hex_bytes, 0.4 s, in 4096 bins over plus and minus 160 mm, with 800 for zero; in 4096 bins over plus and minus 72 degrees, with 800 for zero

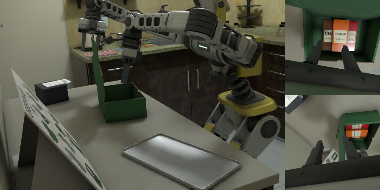R -236 222 1413, -11 88 -46, 94 24 23, 46. L -90 311 1219, -27 96 -3, -8 1 100, 46. Base. Camera 447, -2 30 95, 100 7 0

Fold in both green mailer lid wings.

80080080080080080095A80745865E7518AAB10958800800800
